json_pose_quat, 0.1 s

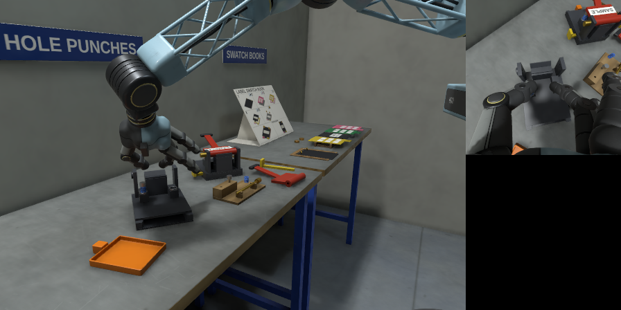R 920 232 139, 25 -59 -77, -91 -42 2, 24, tips 0 -25 176, 30 113 166, 0 22 178, -30 109 169. Base. Camera 488 941 378, 28 -92 -26, -96 -29 -1
{"arm": {"position": [0.920, 0.232, 0.139], "rotation": [0.192, 0.793, -0.505, 0.281], "gripper": 0.024, "thumb": [0.000, -0.025, 0.176], "index": [0.030, 0.113, 0.166], "middle": [0.000, 0.022, 0.178], "ring": [-0.030, 0.109, 0.169]}, "base": [0.000, 0.000, 0.000]}

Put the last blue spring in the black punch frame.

{"arm": {"position": [0.890, 0.191, 0.150], "rotation": [0.180, 0.795, -0.520, 0.257], "gripper": 0.025, "index": [0.030, 0.123, 0.158], "middle": [0.000, 0.023, 0.178], "ring": [-0.030, 0.123, 0.158]}}
